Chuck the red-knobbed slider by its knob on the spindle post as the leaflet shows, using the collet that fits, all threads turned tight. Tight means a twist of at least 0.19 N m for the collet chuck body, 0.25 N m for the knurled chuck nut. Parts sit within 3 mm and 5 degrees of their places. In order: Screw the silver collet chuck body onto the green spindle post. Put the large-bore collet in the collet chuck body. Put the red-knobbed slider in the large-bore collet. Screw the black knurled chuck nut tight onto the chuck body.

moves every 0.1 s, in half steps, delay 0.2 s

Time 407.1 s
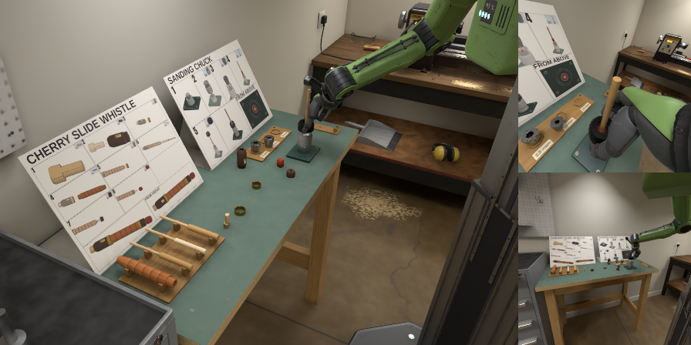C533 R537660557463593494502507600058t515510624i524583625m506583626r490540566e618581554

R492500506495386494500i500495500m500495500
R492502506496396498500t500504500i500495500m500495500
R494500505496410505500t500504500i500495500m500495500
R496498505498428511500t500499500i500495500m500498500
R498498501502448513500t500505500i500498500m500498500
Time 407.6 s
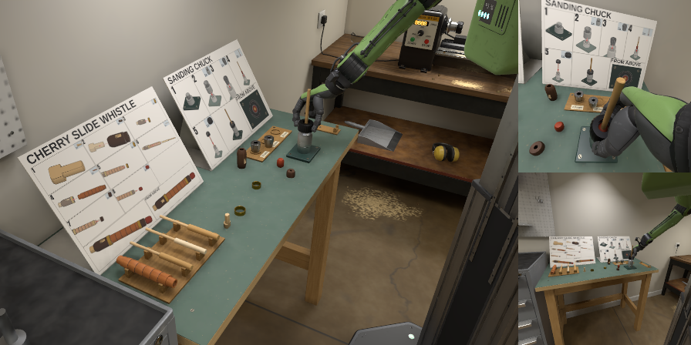C533 R537661557486592465420511559047t515515625i524576625m506576625r490540566e611559567

R500500500501490504500t501519497i499493499m500492498r500500498
R502500499498530494500t502532492i498487497m500486496r500500497
R502500499499562488500t503535490i498484497m500484495
R503498498501580492500t503535489i498482496m499482494r500500497
R508496497503598498500t504535489i498483496r500500497
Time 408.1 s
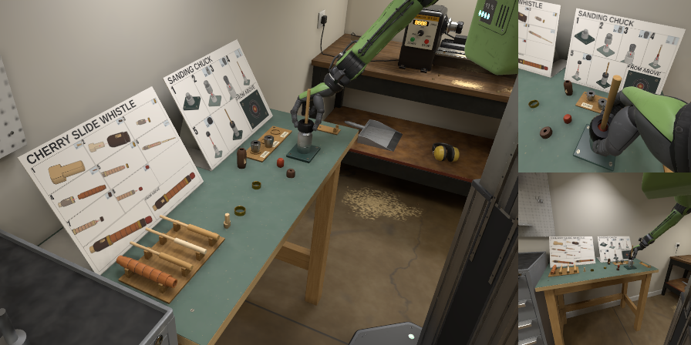C533 R537660557486592465420510559043t514517624i524574625m506575625r490540563e611559567

R509498496502608503500t506536489i498484496
R508498494504614505500r500501497
R507498492504616505500t506533491i498486497m500485495
R503500490502616503500t506536489i498485496m501484495r500501497
R502500489503616500500
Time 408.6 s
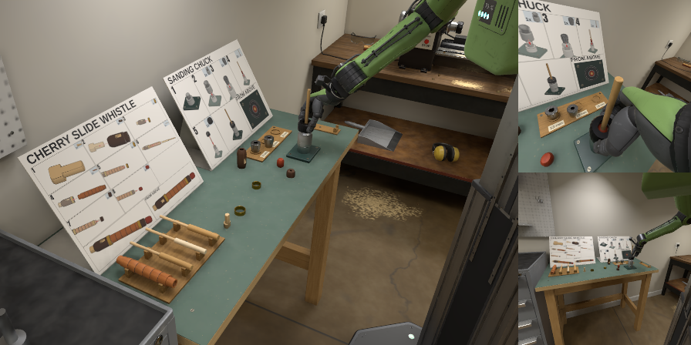C533 R537660557462592493502508600042t514516624i524573625m505574625r490541559e618580555

R499498488506616501500t505533491i498486497m500485496r500501498
R496498488508610501500t504527494i498488498m500488497
R494498489510592500500t501509499i499496499m500496499r500500501
R495498494510564500500t499499500i500500499m500500499
R499498498503514500500t499497500i500501500m500501500
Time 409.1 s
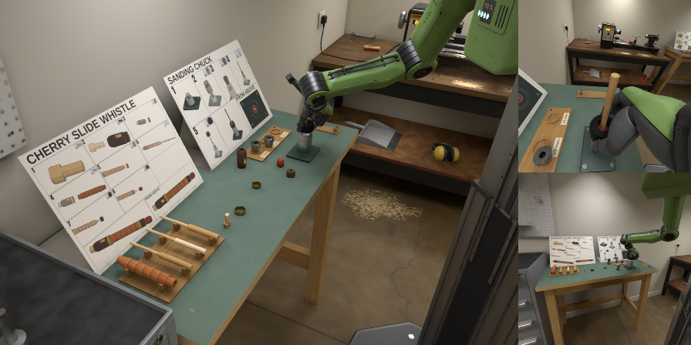C533 R537660556474591532583504555043t515517624i524575626m506576626r490542557e599601534

R504498502494466502500t499496500i500501500m500502500
R506498508490424500500t499495500i500502500m500503500
R507498512489398498500t500493500i500507500m500508500r500499504
R504500512493386498500t501496500i499507500m500506500r500499505
R500500510496384498500i499504500m500502500r500499506
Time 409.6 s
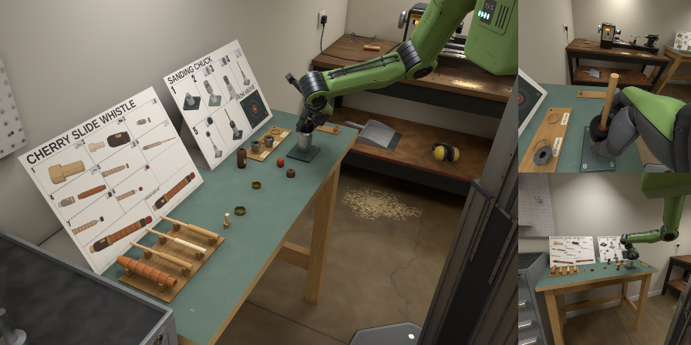C533 R537660556465592519559506580054t514511624i524580626m506581626r490541559e608596541

R499500508496384498500t501501500r500500504
R498500507496384498500t500505500i500496500m501496500r500500503
R495500506496386495500t500506500i500496500m501495500r500500502
R492500506496388495500i500495500m500495500
R491502504496396498500t500504500i500495500m500494500
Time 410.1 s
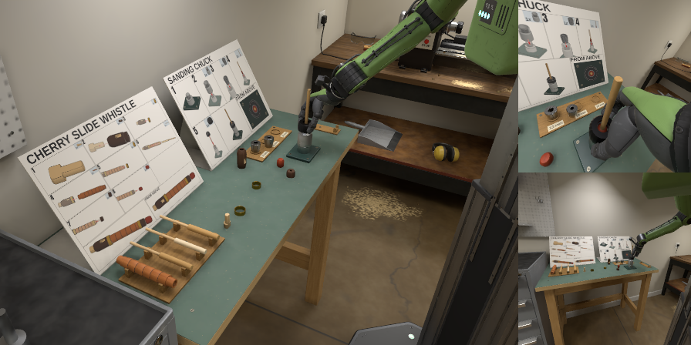C533 R537660557470593479462509592053t515513624i523581626m507581626r490540566e616568562

R494500505496408505500t500499500i500495500m500494500
R496500505498426511500i500495500m500499500
R500498503502448513500i500494500
R500500500501490504500i500498500
R502500499498530494500t500513499i500494499m500492498r500500499
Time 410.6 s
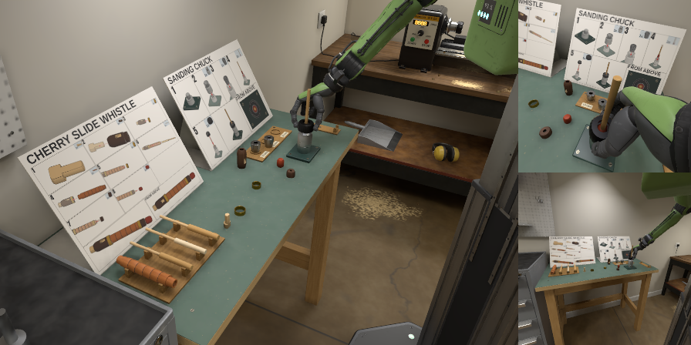C533 R536660557489592463409506541048t515513625i523575626m506576626r490540566e611559567

R503500498499562488500t502526495i499488497m500486496r500500497
R505498496501582492500t503535490i498482495m499482494
R508496494503598498500t504534491m499484495r500500497
R510496493504608505500t505535490i498482495m499482494r500500497
R507498492504612505500t506535490
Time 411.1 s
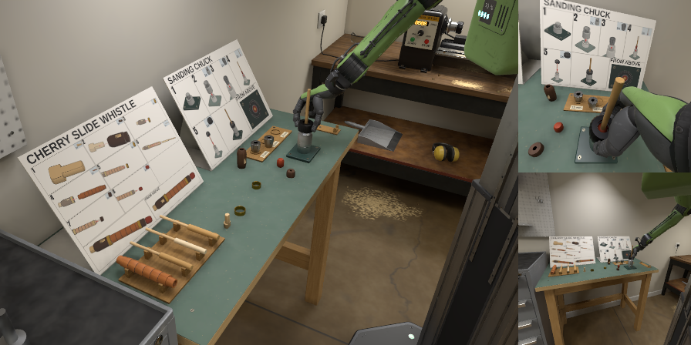C533 R537661557476593472445510583042t513516624i524573625m506574625r490540563e614564565

R506498491504614505500r500500497
R503498490502616503500
R499498488503616500500r500501497
R496496488506614501500
R494498489508610501500t503527494i498486497m500487496
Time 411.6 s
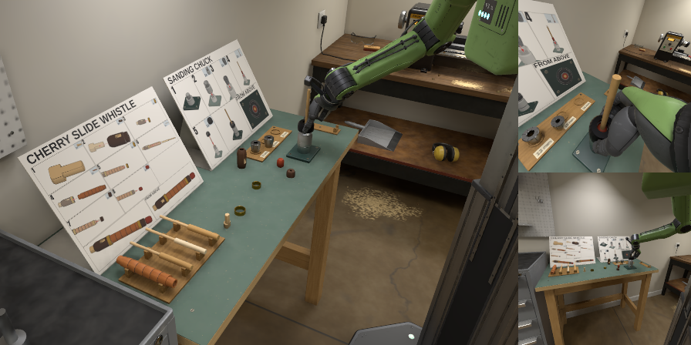C533 R537661557462592510542508590042t514516624i524573625m506573625r490541559e613592545

R494498489510592500500t501509499i499495499m500495499r500499501
R494496492512568499500t499499500i500501500m500501500
R495496496507538500500t498497500i500501500m500501500
Rt499496500i500501500m500502500
R501498502t500495500i500502500m500502500
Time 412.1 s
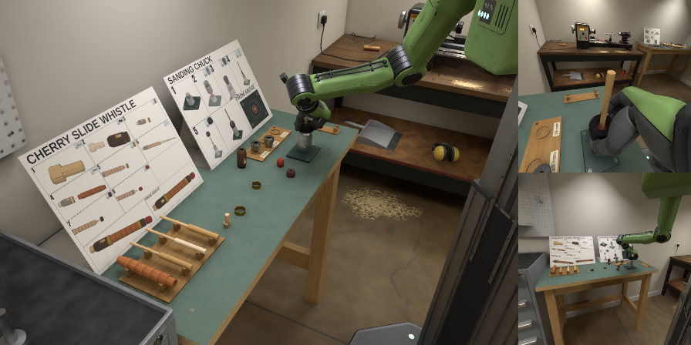C533 R537660555480590539591503541047t515516624i524577626m506577626r490540559e594602531

R501498502500500500500t500493500i500507500m500507499r500500503
Rt500496500i499507499r500500505
Rt500499500i499504500m500504500r500500505
R500500503500496500500r500500504
R504500505496476501500i500499500
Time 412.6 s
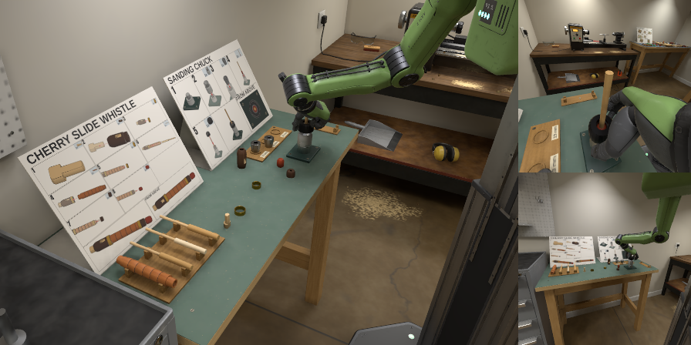C533 R537660555480590539591503540060t515509624i524584625m506584625r490540563e593602531

R505500506490450500500
R509500508489422498500r500500501
R507500510490400500500
R506500511492388499500
R502498509496384498500
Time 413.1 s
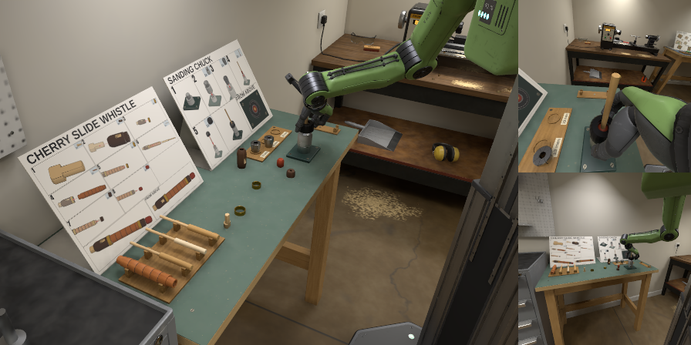C533 R537660557465592519559506580059t515510624i524583625m506584626r490540566e608596541

R498498507496384498500
R495500506496384498500t500504500i500496500m500495500
R492500506496386495500t500505500i500495500
R492500506496388495500i500495500m500494500
R492502506496396498500t500504500i500495500m500494500
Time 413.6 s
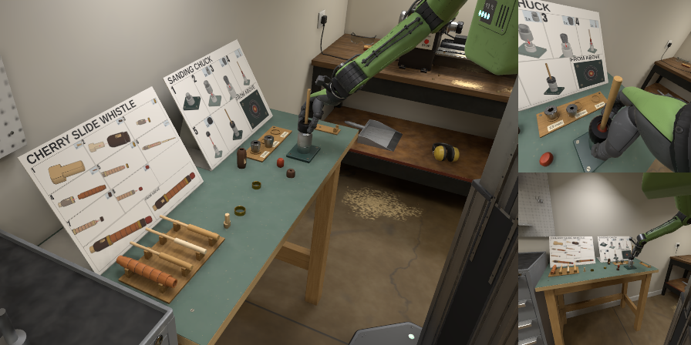C533 R537660557470593479462509592053t515513624i524580625m506580626r490540566e617568562

R494500505496408505500t500504500i500495500m500494500
R497500502500426513500t500499500i500495500m500499499
R498498501501448514500t500501500i500499500m500498499
R500498500501490504500t501514498i499495499m500493498r500500499
R502498499500530493500t502528494i499489498m500487496r500500497
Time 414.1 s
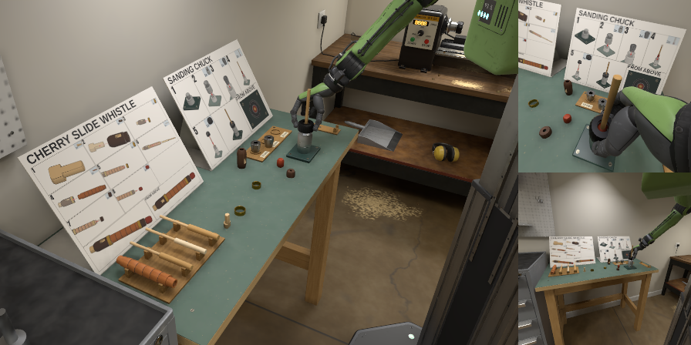C533 R537661557489592462409506541047t515514625i524575625m506576625r490540566e611560567

R502500496499562488500t503536490i498484497m500483495
R505498496501582492500t504534491r500500497
R506496495503598498500t505535490i498484497m499482495r500500497
R509498496502608503500t507536490
R508498494502614506500i498485496r500500497
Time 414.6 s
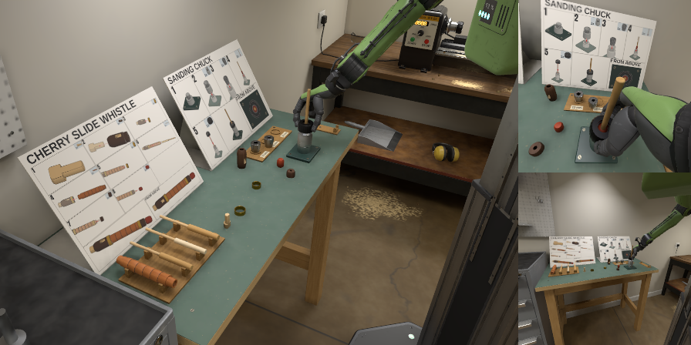C533 R537661557476593473444510582042t512516624i524573625m506574625r490540562e614564565

R506498491502616503500
R504500489501616502500t506537489r500501497
R500500487501616502500
R499498488504616502500
R496498488508610501500t503525495i499490498m501489497r500501499
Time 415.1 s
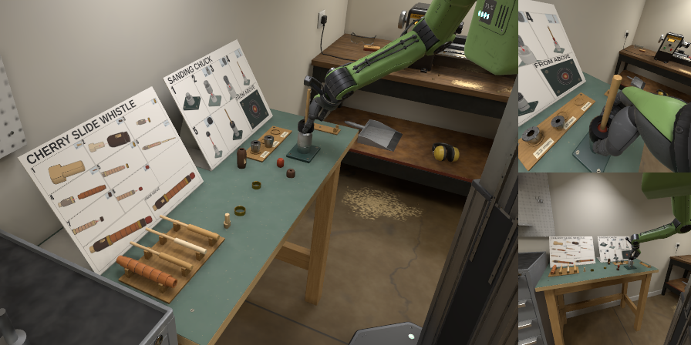C533 R537661557462592510542507591042t514516625i523573625m505573625r490541558e613592545

R494500489510592500500t501508499i500496499m500496499r500500501
R494498492510566500500t500499500i500501500m500501500
R499498498503514500500t499497500i500501500m499501500r500499501
R502498503494464499500t499496500i499502500m500502500
R506498508490422500500t499495500i499502500m500502500
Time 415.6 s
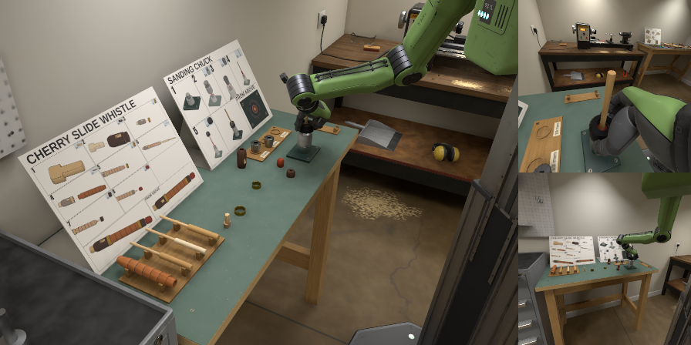C533 R537661556477590536588503547047t515515625i524577626m505577626r490541558e596602532

R506498511490400500500t500493500i500508500m501508500r500500503
R504500512493388498500t501496500m501506500r500499505
R500500510496384498500t501499500i500504500r500499506
R499500508496384498500
R498500507496384498500t500505500i500496500m500495500r500500503
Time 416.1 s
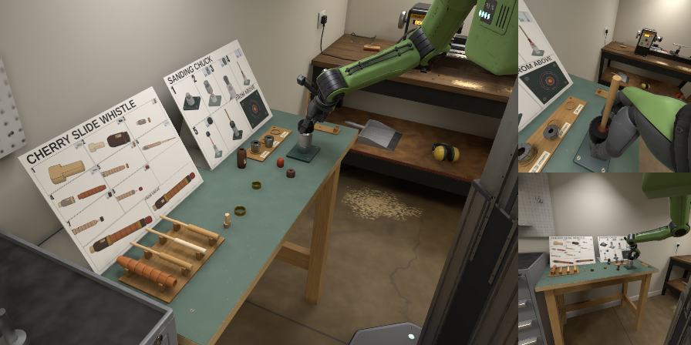C533 R537660557462592502522507597060t515509625i524584626m506584626r490540563e616587550

R495500506496384495500t500506500i500496500
R494502505496388495500i500495500m500494500
R491502504496396498500t500504500i500495500m500494500
R494500505496408505500t500504500i500495500m500494500
R496498505500426513500t500504500i500495500m500499500
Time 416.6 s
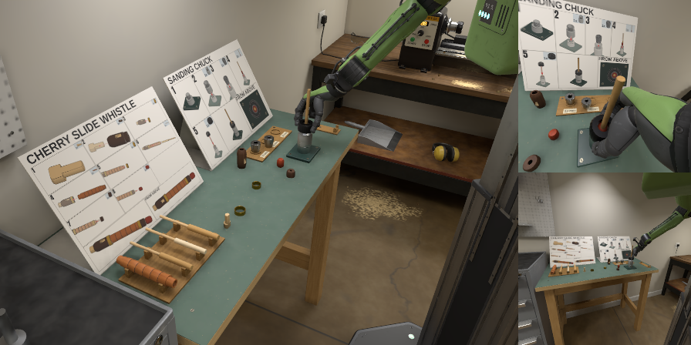C533 R537661557482593468431511571048t515515625i524579626m506578626r490540566e613561566

R500498503502448513500t500499500i500494500m500500499
R500498500501490504500t500501500i500499500m500498499
R502502499497530492500t500513498i499493499m500492498r500501499
R500502497498562487500t502527494i499487497m500486496r500500497
R504500495500580490500t504536489i498482495m500482494
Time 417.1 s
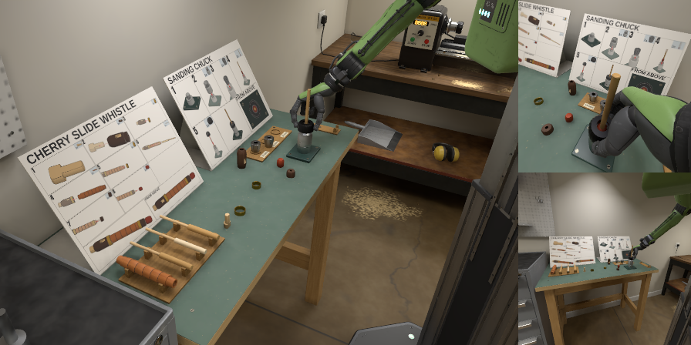C533 R537661557487592463413508549045t515515625i524575626m506575625r490540566e612560567

R508498494502598496500t505535490i498484496r500500497
R508498494502608503500t506536490i498483496m499482495r500500497
R507498492504614505500
R506498491504616505500r500500497
R502498489502616503500
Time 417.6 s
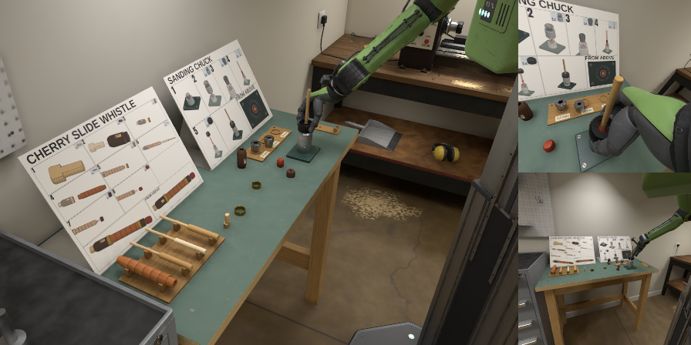C533 R537661557465593485481509598042t514516625i524573625m506573625r490540561e618574558

R499500488504616502500t505537489m500484494r500501497
R498498487506616501500
R495500486508612501500t504528493i499487497m500487496
R493500490511594502500t501509499i499495499m500495499r500500501
R494498492512570499500t499499500i500501500m500501500r500499502
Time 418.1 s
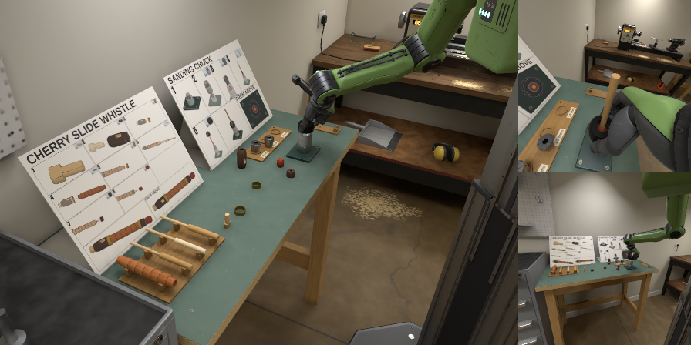C533 R538661556469592526574506567042t515516625i524574625m506573625r490541557e603599536

R495498496507538500500t499497500i500501500m500501500
Rt499496500i500502500m500502500
R500498500t499495500i500502500m500503500
Rt500493500i500508500m500508500r500500503
Rt500496500m500508499r500500505
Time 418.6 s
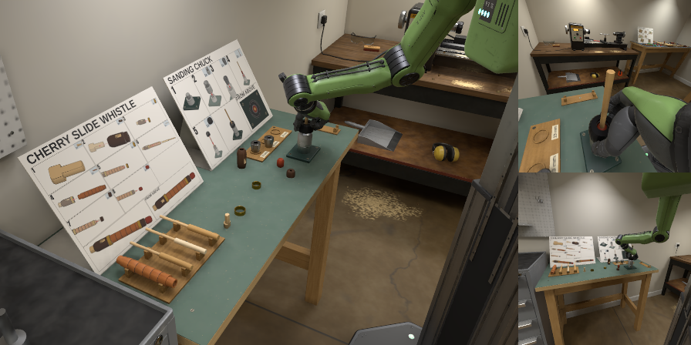C533 R537661556479590539591503541050t515512625i524578626m506577626r490540559e594602530

Rt500499500i500504500m501504500r500500505
R500500500500498500500t500501500m501501500
R502500503496478498500r500500502
R505500506492452499500t500501500
R507500510490422500500
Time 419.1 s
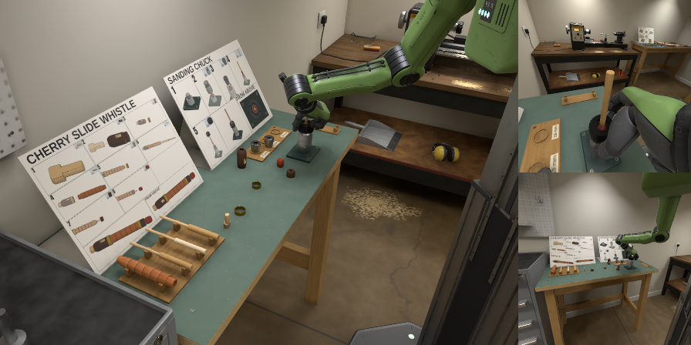C533 R537660556478590536589503546060t515509625i524584626m506584626r490540565e595601531

R507500510490398500500
R504500509493388498500
R500500507496384498500
R496500508497384500500
R495500506496384498500t500503500i500496500m500495500
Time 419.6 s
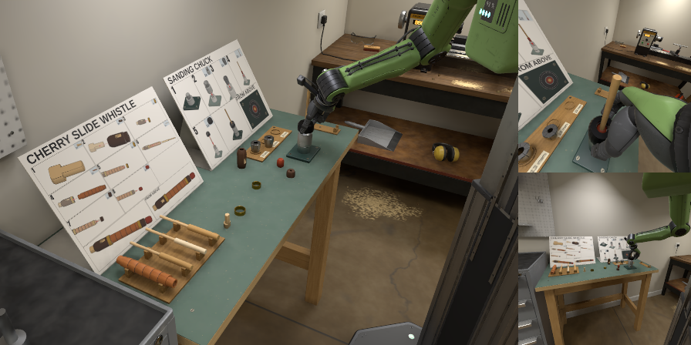C533 R538661557462593502522507597059t515510625i524584626m507584626r490540566e616587549

R495500506496386495500t500504500
R492500506496388495500t500504500i500495500m500494500
R491502504496398501500t500504500i500495500m500494500
R494500505496410505500t500504500i500494500m500494500
R496498505500426510500t500504500i500494500m500499500
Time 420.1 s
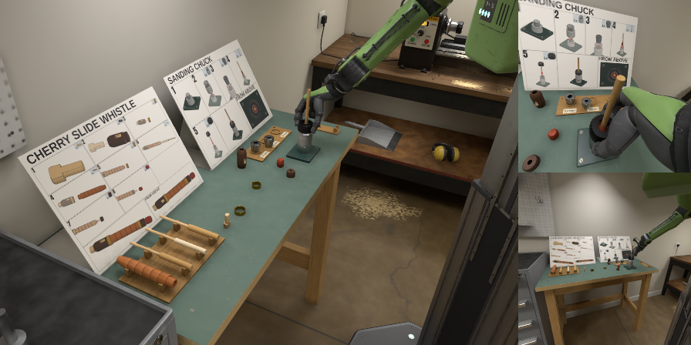C533 R537661557481593468431510571049t515514625i524578626m507577626r490540566e614562566

R497498502502446513500t500499500i500497500
R499500498500488503500t501512498i499494499m500493498r500500499
R502502499497530492500t501526494i498488497m499486496r500500497
R500502497499562488500t502536490i498483496m499482494
R504498499501582492500t503534490i498484496r500500497
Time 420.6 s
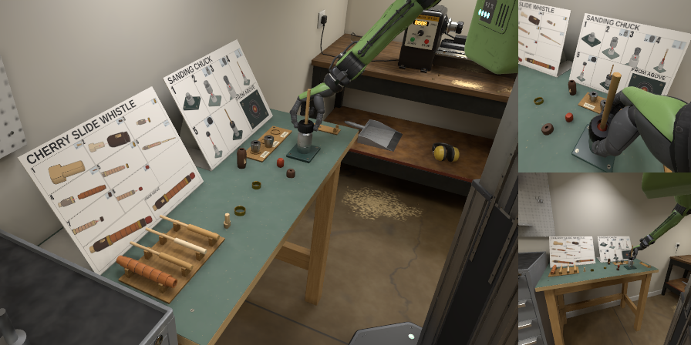C533 R537661557488592463413508549044t514516624i524574626m506575625r490540565e612560567

R509498498502600496500t505536489i498484496m500482494r500500497
R509500496502610503500
R508498494504614505500t506536490m500483495r500501497
R506500491502614503500
R503500490501616502500r500501497
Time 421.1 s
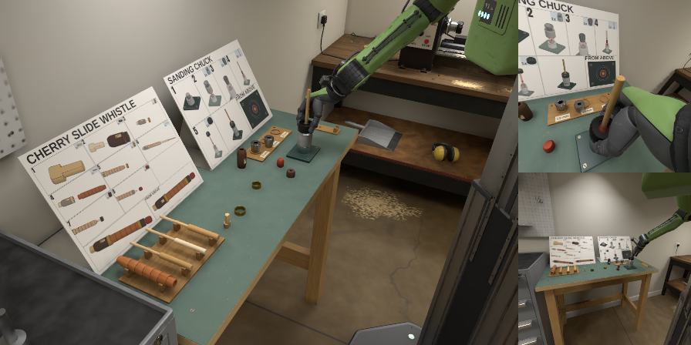C533 R537661557465593486481508598042t513516624i524572625m506574625r490540560e618575558

R502500489501616502500
R497500490504616502500
R494500489508610501500t504528493i498488497m499487496r500501499
R494498489510592500500t501510499i499496499m500495499r500501500
R494498492510566500500t499499500i500501500m500501500r500500501
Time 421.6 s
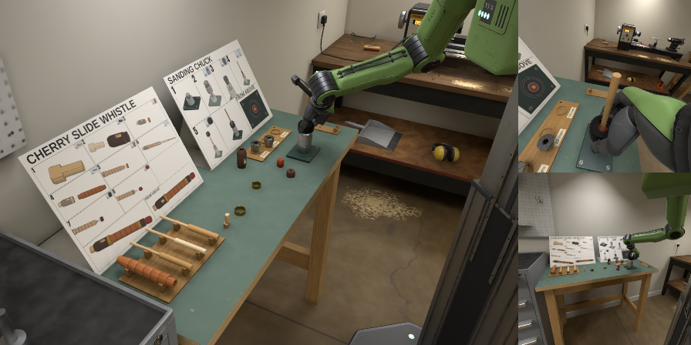C533 R537661556469592526574506567042t515516624i524573625m506574625r490541557e603599537

R499498498503516500500t498497500i500501500m501501500
R502498503494466499500t499496500i500501500m500502500
R506498511490422500500t499495500i500502500m500502500
R504498512490398500500t500493500i500508500m500508500r500499504
R504500512492388499500t501496500i499507500r500499505
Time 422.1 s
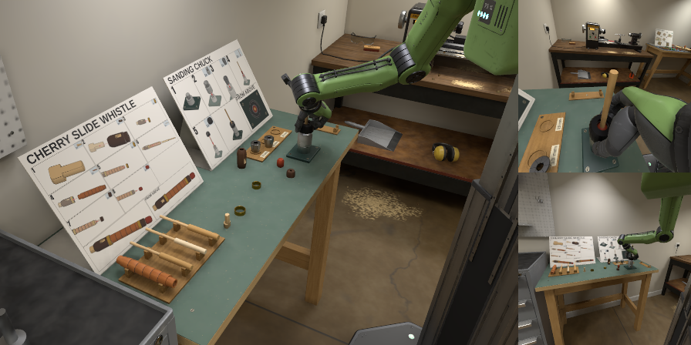C533 R537661556470592526574505567050t514513624i524578626m506578626r490541558e603599536

R502500509496386498500t501499500i499504500m500504500r500499506
R499500508496384498500r500500504
R495500506496384498500t500505500i500496500m500495500r500500503
R495500506495384496500t500506500i500495500m500494500
R492500506496388495500
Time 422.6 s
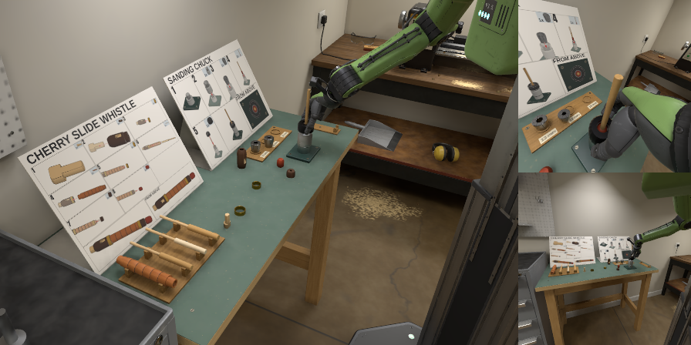C533 R537661557466593486482508598058t515510624i523583626m506583626r490540565e618575558

R492500506497396500500t500504500i500495500m500494500
R494500505498408507500t500504500i500495500m500494500
R496498505500426513500t500499500i500495500m500494500
R500498503502448513500i500494500m500500499
R501498502501490504500t500507499i500497499m500496498
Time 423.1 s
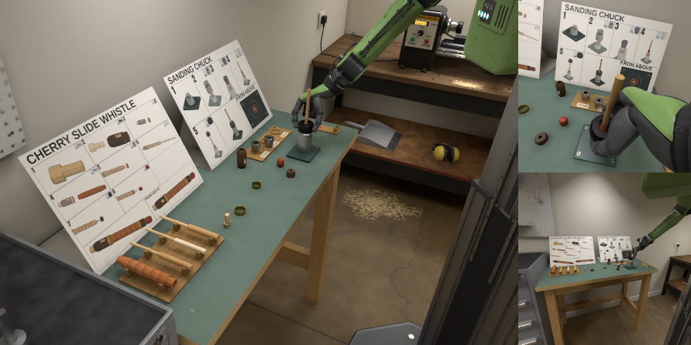C533 R537661557488592463413508549046t516514625i524576626m506576626r490540566e612560567

R502500499497530492500t501521497i499491498m500490497r500500498
R502502496498562487500t502532492i498484496m499484495r500500497
R505500496500582490500t504534491i498483496m499483495
R506498495502598496500t505536490i498482496m499483495r500500497
R508498494504608502500t506535490r500500497
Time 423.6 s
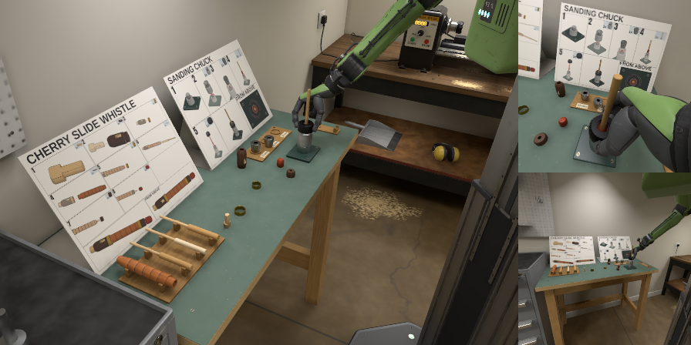C533 R537661557481593468430510571042t513516624i524573625m506574625r490540563e614562566

R507500492504614505500i498483496
R506500491502616503500t507536489i498484496r500501497
R503500488502616503500
R499500488503616500500
R496500488506616501500r500501498
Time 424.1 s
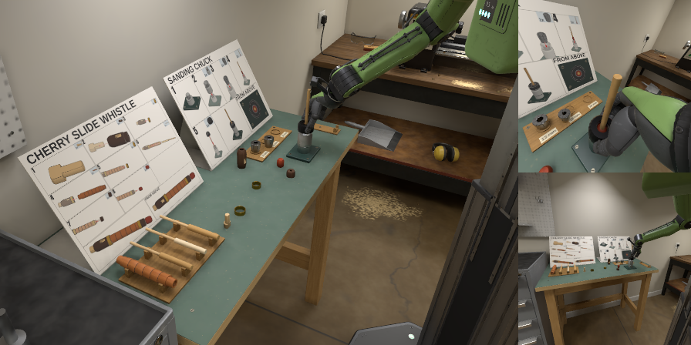C533 R538661557462592501522508597042t514516624i523573625m506573625r490541559e616586549

R494500489508612501500t504528493i499487497m500488496
R493500490511594502500t501509499i500495499m500496499r500500499
R492500493512570499500t500499500i500501500m500501500r500499501
R495498496507538500500t499497500i500501500m500501500
R497498500503514500500t499496500i500502500m500502500
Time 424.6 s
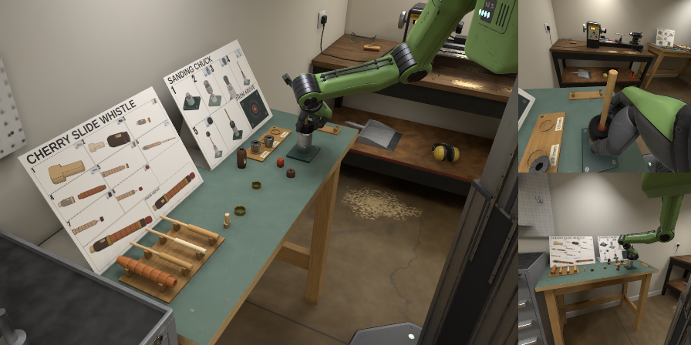C533 R537661556478591536589503546044t515516624i524575625m506575625r490542557e595601531

Rt500495500i500503500m500503500
Rt500494500i500508500m500508500r500499504
Rt501496500i500506500r500499506
R500500500t501499500m500504500r500499506
R500500500500496500500r500500504
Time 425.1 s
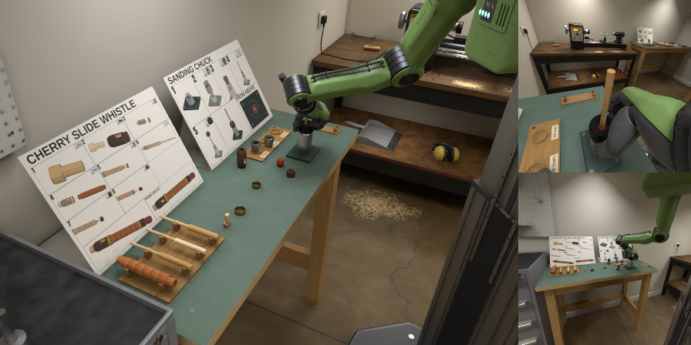C533 R537661556480590539591503541059t514509624i524583626m506583626r490540562e593602530

R502500503496476501500t500501500
R505500506493452500500
R509498508490422500500r500500501
R507500510490400500500
R504500509493388498500
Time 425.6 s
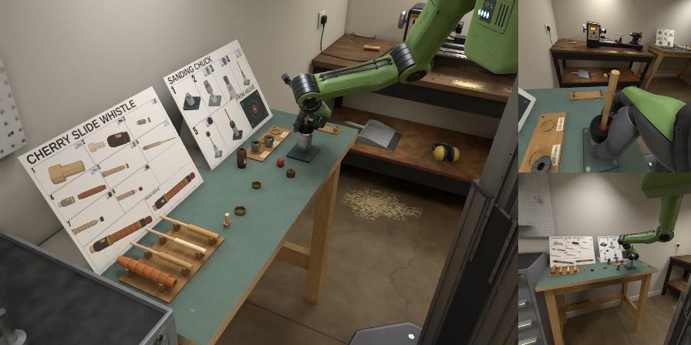C533 R537661556469592526574506567059t515510624i524584626m506583626r490540566e603599536

R500500507496386498500
R498500507497384500500
R495500506496384498500t500504500i500496500m501496500
R495500506496386495500t500505500i500495500m501495500
R494500505496388495500t500505500i500495500m500495500
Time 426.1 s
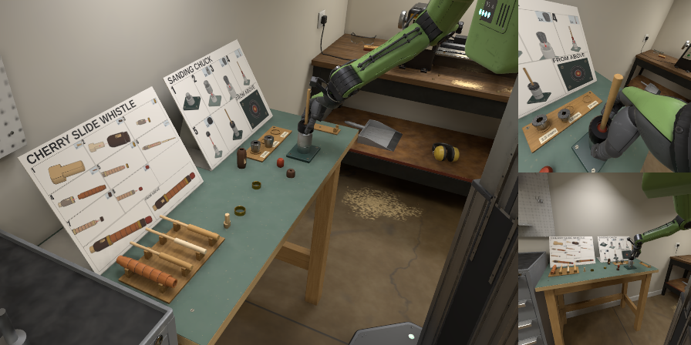C533 R537661557466593486482509598057t515510624i524583626m506583626r490540566e618575558

R492500506496396501500t500504500i500495500m500494500
R492500506498408507500t500504500i500495500m500494500
R495500504501426512500t500499500i500494500m500498500
R498498501502448513500i500494500m500501500
R500498500500488503500t500507499i499497499m500496498
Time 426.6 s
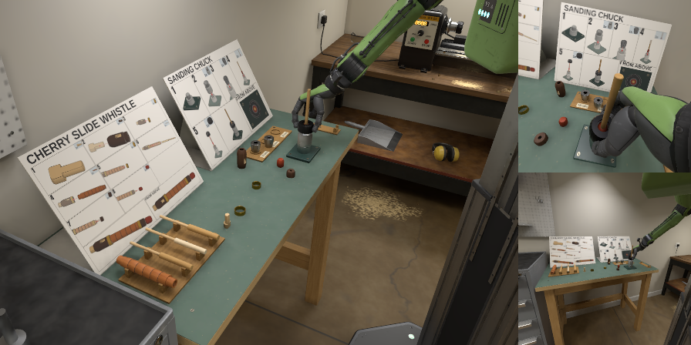C533 R537661557487592464413507549046t516514625i524575626m506576626r490540566e612560566

R502500499497530492500t501521497i499491498m500489497r500500497
R502502496498562487500t502533492i498484496m499484495
R505500496500582490500t504535491i498483496m499483495r500500497
R508498497502598496500t505535490i498482496m499482495r500500497
R509498496503608500500
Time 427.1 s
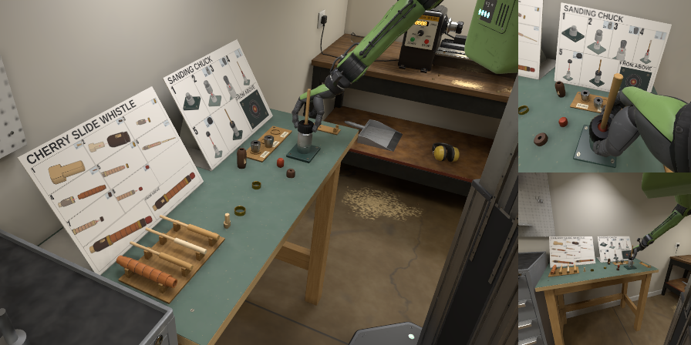C533 R537661557481593468430510571042t513516624i524573625m506574625r490540563e614562566

R507498492502614503500t506536490m500483495r500500497
R506500491502616503500t506536489i497484496m500484495r500501497
R504500489502616503500
R500500487503614500500r500501497
R497500490506614501500
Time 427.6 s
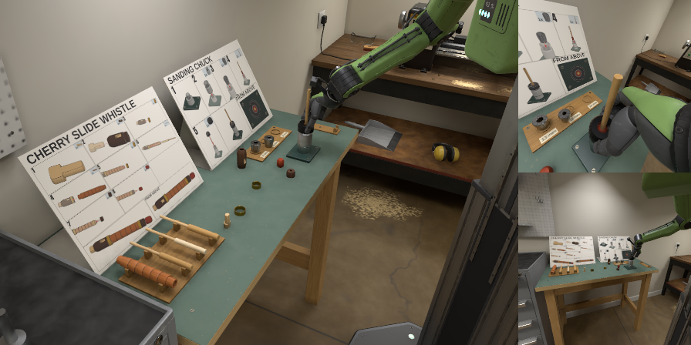C533 R537661557461592501523508597042t514516624i524573625m506573625r490541559e616587549

R496500488508610501500t504528494i499487497m500488496
R494500489511592502500t501509499i500495499m500495499r500500501
R494500492510564500500t499499500i500501500m500501500
R499498498503514500500t499497500i499501500m500501500
R502498503494466499500t499496500i499502500m500502500
